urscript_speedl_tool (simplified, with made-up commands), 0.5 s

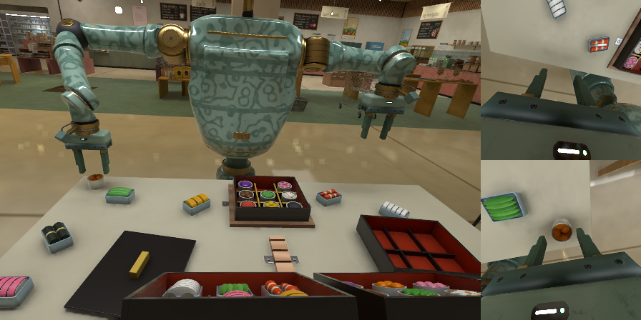R -420 384 700, 0 100 -1, -100 0 -6, 59. L 430 238 757, 0 100 0, -100 0 -6, 52. Base. Camera 447, 3 42 91, 100 -7 0

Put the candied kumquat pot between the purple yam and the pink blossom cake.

right: speedl(in_tool([-0.002, 0.001, 0.034, 0.00, 0.00, 0.00]), a=5)
right: rq_move(119)
left: speedl(in_tool([0.000, 0.000, 0.000, 0.00, 0.00, 0.00]), a=5)
left: rq_move(135)
set_base([0.000, 0.000, 0.000])
